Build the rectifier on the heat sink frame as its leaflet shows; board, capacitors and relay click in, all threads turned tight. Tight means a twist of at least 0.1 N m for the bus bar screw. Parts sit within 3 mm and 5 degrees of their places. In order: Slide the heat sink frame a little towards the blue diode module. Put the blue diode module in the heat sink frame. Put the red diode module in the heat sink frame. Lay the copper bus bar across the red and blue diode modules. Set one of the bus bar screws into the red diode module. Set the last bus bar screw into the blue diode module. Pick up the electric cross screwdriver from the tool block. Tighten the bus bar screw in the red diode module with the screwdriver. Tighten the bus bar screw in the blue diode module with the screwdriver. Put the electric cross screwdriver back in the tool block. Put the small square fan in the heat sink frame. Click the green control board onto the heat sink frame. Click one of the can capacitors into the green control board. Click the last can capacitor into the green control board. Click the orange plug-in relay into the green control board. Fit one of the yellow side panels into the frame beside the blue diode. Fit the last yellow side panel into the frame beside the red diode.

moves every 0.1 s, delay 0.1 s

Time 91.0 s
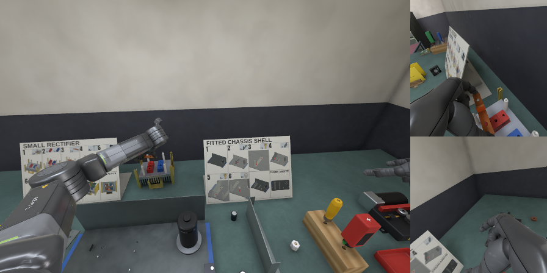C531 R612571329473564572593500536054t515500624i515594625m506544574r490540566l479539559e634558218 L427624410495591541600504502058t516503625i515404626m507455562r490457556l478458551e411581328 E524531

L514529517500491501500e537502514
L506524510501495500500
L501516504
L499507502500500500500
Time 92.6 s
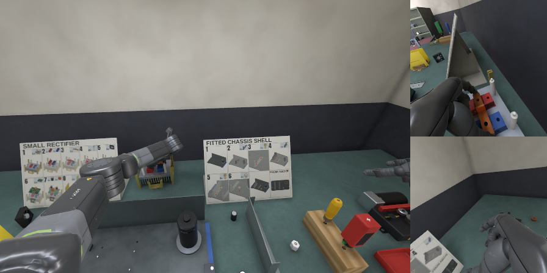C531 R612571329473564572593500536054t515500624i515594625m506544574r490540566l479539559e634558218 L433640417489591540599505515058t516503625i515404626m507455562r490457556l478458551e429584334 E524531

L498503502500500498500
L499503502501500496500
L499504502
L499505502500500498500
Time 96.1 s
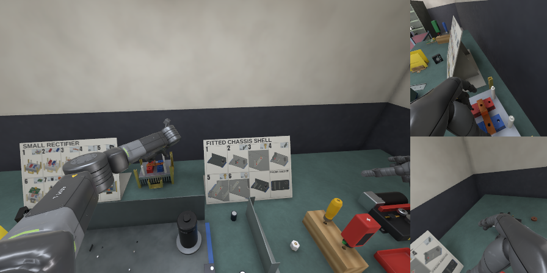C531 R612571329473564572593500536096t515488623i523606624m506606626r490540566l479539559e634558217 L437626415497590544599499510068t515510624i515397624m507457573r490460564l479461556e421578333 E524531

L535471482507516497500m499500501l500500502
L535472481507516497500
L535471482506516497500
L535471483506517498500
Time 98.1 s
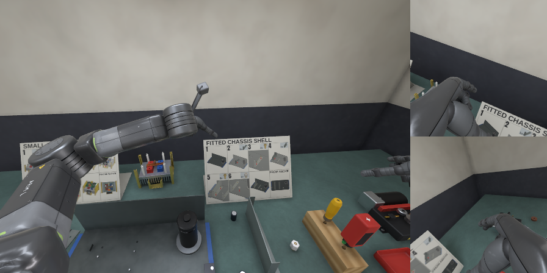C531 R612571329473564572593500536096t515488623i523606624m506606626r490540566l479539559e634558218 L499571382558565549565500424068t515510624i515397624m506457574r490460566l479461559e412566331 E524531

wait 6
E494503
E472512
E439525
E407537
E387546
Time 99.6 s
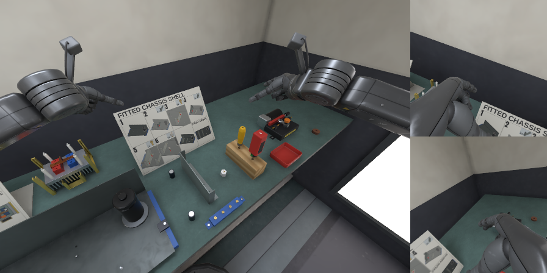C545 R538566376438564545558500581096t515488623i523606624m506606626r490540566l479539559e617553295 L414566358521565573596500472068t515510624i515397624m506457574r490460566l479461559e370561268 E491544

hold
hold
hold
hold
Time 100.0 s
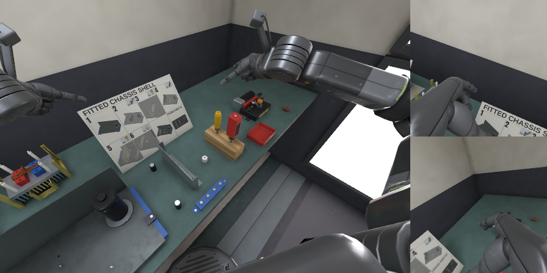C547 R521565380433564537548500588096t515488623i523606624m506606626r490540566l479539559e609552309 L399565347512565575599500484068t515510624i515397624m506457574r490460566l479461559e367560252 E484547

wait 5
B499502503
B497509513
B493519529
B488529545
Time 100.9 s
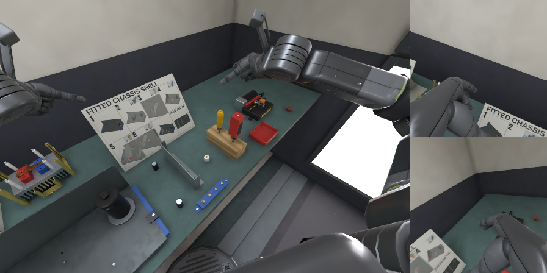C548 R520565379432564537548500588096t515488623i523606624m506606626r490540566l479539559e609552308 L399564347512565575599500484068t515510624i515397624m506457574r490460566l479461559e366560254 E484547

B484536557
B482541564
B482541564
B484538560
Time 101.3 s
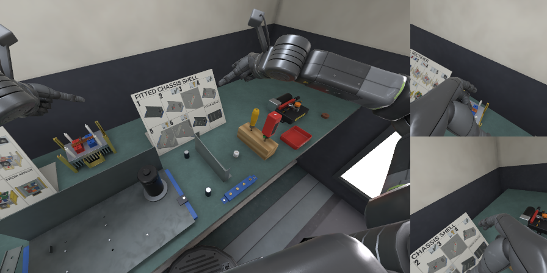C548 R520565379433564537548500588096t515488623i523606624m506606626r490540566l479539559e613552308 L399565347512565575599499484068t515510624i515397624m506457574r490460566l479461559e370560256 E484547

B486532551
B490524539
B494513522
B498506510
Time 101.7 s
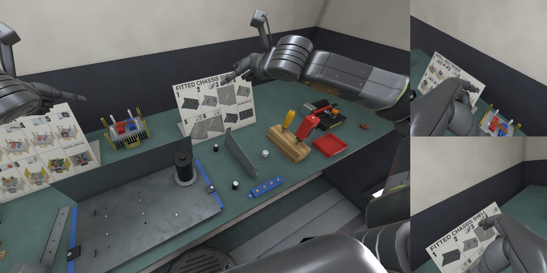C547 R521564380433564537548500588096t515488623i523606624m506606626r490540566l479539559e612552309 L400565347513564575599499484068t515510624i515397624m506457574r490460566l479461559e369560255 E484547

B500509514
B500520530
B498532547
B497542559
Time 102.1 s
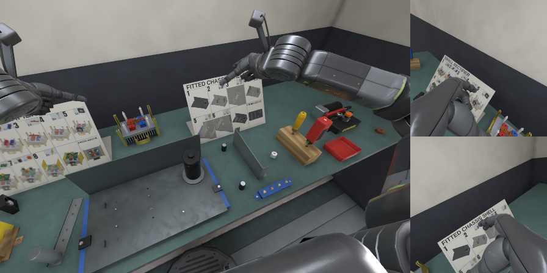C547 R520565381432563537548500588096t515488623i523606624m506606626r490540566l479539559e609552309 L398564348512565575599500484068t515510624i515397624m506457574r490460566l479461559e366560257 E484547

B498546564
B499545565
B500541563
B500534554
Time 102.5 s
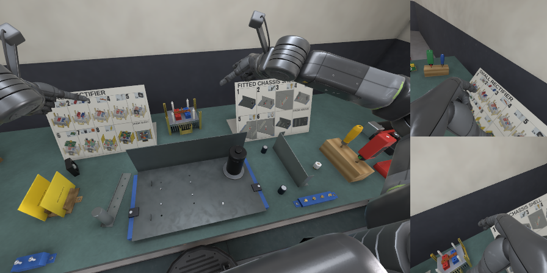C547 R523564382433565537548499588096t515488623i523606624m506606626r490540566l479539559e619553310 L401566349513564575599498484068t515510624i515397624m506457574r490460566l479461559e376560261 E484547

B499525540
B498514522
B499506510
B501508512
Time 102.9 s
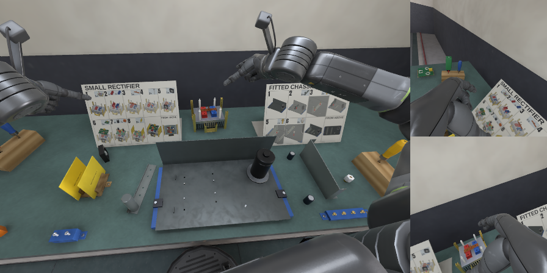C547 R525565381433564537548500588096t515488623i523606624m506606626r490540566l479539559e616553308 L404565348513565575599499484068t515510624i515397624m506457574r490460566l479461559e373559257 E484547

B505519527
B508530545
B511538557
B512542564
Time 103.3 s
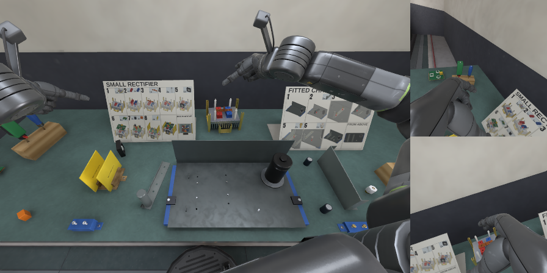C548 R523565380433564537548500588096t515488623i523606624m506606626r490540566l479539559e616553305 L402565348512565575599500484068t515510624i515397624m506457574r490460566l479461559e373559258 E484547

B512543565
B511540561
B510533552
B508524539
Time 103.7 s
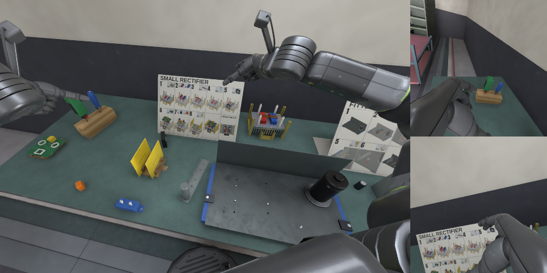C547 R524564380433564537548500588096t515488623i523606624m506606626r490540566l479539559e619553306 L403565348513565575599499484068t515510624i515397624m506457574r490460566l479461559e375559258 E484547

B505515523
hold
hold
hold
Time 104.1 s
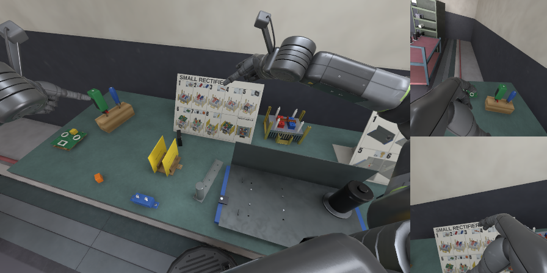C547 R524565381433564537548500588096t515488623i523606624m506606626r490540566l479539559e614553309 L403565348513565575599499484068t515510624i515397624m506457574r490460566l479461559e372559257 E484547

hold
hold
hold
hold
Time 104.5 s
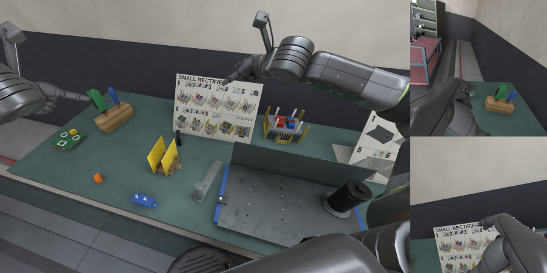C547 R523565381433564537548500588096t515488623i523606624m506606626r490540566l479539559e613553309 L402565348513565575599499484068t515510624i515397624m506457574r490460566l479461559e371560256 E484547

hold
hold
hold
hold
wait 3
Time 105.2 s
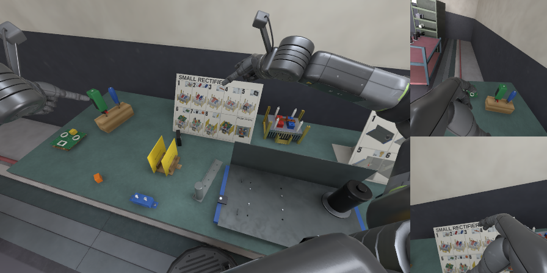C547 R523565381433564537548500588096t515488623i523606624m506606626r490540566l479539559e613553309 L402565348513565575599499484068t515510624i515397624m506457574r490460566l479461559e371560256 E484547

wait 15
R490511493500496497500t500505501i500493501m500495500
R478520484501491493500t500510501i500487501m500490500
R469527479501488491500t500513501i500486501m500489500
R466530477501487489500t500512500i500488500m500488500
R465531475501486489500t500511500i500489500m500488500
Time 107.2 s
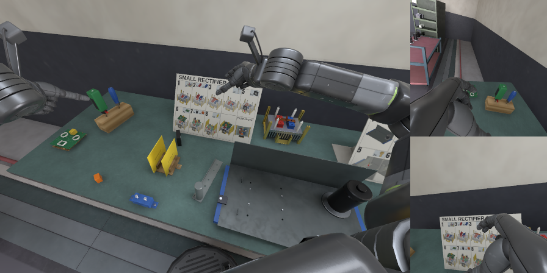C547 R515572374435569530538495592083t515497624i523593625m506597625r490540566l479539559e610554312 L402565348512565575599499484068t515510624i515397624m506457574r490460566l479461559e371560256 E484547

R465531475501486489500t500513500i500489500m500488500
R464531475501486489500t500514500i500489500m500488500e476502519
R464530475501486490500t500512500i500488500m500488500e474502519
R464530474501486490500t500510500i500489500m501488500e469502520
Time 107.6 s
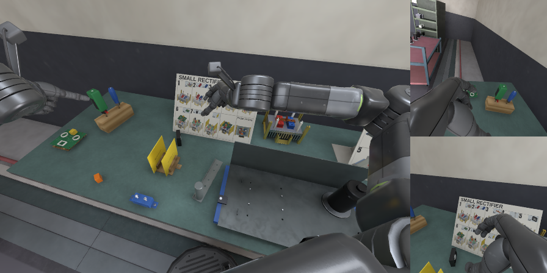C547 R499585362443580519516488598053t515513624i523579626m506583626r490540566l479539559e601557320 L402565348512565575599499484068t515510624i515397624m506457574r490460566l479461559e371560256 E484547

R465531474501486489500t500508500i500494500m501495500e465503520
R465530475501486489500t500502500i500497500m500494500e462505519
R464529475501486489500t500503500
R464533475501487489500t500503499i500497499m500496499
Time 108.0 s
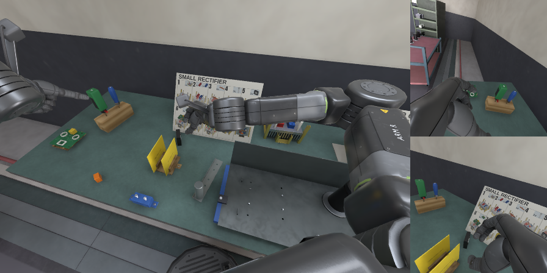C547 R484597350453588510493486599033t515523624i523569626m507572626r490540566l479539559e588558328 L402564348512565575599499484068t515510624i515397624m506457574r490460566l479461559e371559256 E484547

R464531474501487490500t500501500i501500500m500499500
R464530474501486490500t500501500
R464531474501486489500i500501500
R464531474501486489500
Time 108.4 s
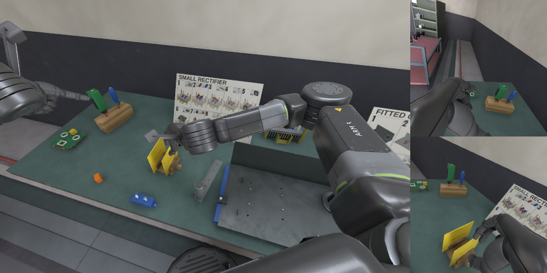C547 R468611337467594503471487595029t515525624i524568625m506569625r490540566l479539559e569562334 L402565348512565575599499484068t515510624i515397624m506457574r490460566l479461559e371560256 E484547

R464531474501486489500
R464531474501486490500
R464530474501486490500
R464530474501487489500
